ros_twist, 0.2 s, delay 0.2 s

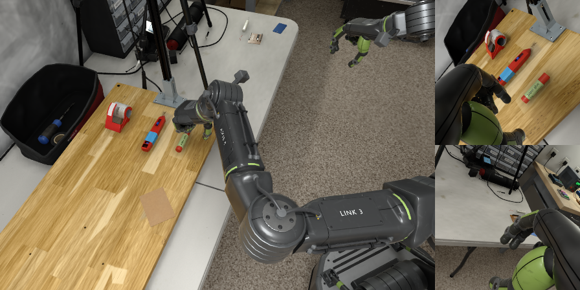R 497 67 1032, 18 11 -98, 95 24 20, 46, tips 15 16 125, 24 76 125, 6 77 125, -10 40 66, -21 39 60. L 496 513 947, -1 0 -100, -86 -51 0, 24, tips 15 -19 124, 16 -73 125, 6 -43 74, -10 -41 66, -22 -39 59. Camera -65 676 1658, 56 -22 -80, -41 -91 -4

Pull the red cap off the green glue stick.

right_twist: {linear: {x: -0.030, y: 0.050, z: 0.025}, angular: {x: 0.08, y: -0.21, z: 0.29}}
right_gripper: {position: 0.041}
right_thumb: {thumb_x: 0.000, thumb_y: 0.002, thumb_z: -0.002}
right_index: {index_x: 0.000, index_y: 0.004, index_z: -0.003}
right_middle: {middle_x: 0.000, middle_y: 0.001, middle_z: -0.002}
right_ring: {ring_x: 0.000, ring_y: -0.004, ring_z: 0.002}
right_little: {little_x: 0.000, little_y: 0.000, little_z: 0.000}
left_twist: {linear: {x: 0.106, y: 0.016, z: -0.132}, angular: {x: 0.00, y: 0.00, z: 0.33}}
left_gripper: {position: 0.028}
left_thumb: {thumb_x: 0.000, thumb_y: 0.000, thumb_z: 0.000}
left_index: {index_x: 0.000, index_y: 0.000, index_z: 0.000}
left_middle: {middle_x: 0.000, middle_y: 0.005, middle_z: 0.003}
left_ring: {ring_x: 0.000, ring_y: 0.000, ring_z: 0.000}
left_little: {little_x: 0.000, little_y: 0.000, little_z: 0.000}
